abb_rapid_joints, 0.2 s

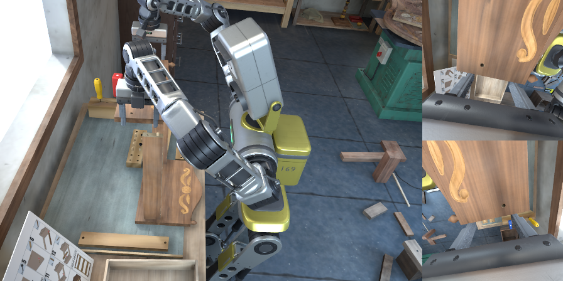R joints 148 45 -116 86 -52 111 128, 392 -266 493, -1 -2 -100, 100 1 -1, 77. L joints 143 19 -107 80 -43 102 149, 387 74 491, 0 2 -100, -100 -2 0, 76. Torso joints 430. Base. Camera 282 883 1166, -9 -74 -67, -99 2 11
T_ROB_R: MoveAbsJ [147.9,44.5,-115.7,86.0,-52.4,111.2,128.2], vmax, fine, tool0;
T_ROB_R: g_MoveTo 76.6;
T_ROB_L: MoveAbsJ [142.6,19.1,-107.0,80.4,-42.7,102.0,149.2], vmax, fine, tool0;
T_ROB_L: g_MoveTo 76.4;
Set_torso [430.1];
Set_base [0.0,0.0,0.0];

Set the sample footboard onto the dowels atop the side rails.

T_ROB_R: MoveAbsJ [151.7,47.8,-114.1,94.6,-48.2,110.9,135.9], vmax, fine, tool0;
T_ROB_R: g_MoveTo 76.4;
T_ROB_L: MoveAbsJ [145.3,23.0,-105.1,88.5,-39.9,100.5,152.9], vmax, fine, tool0;
Set_base [-0.1,0.0,0.0];
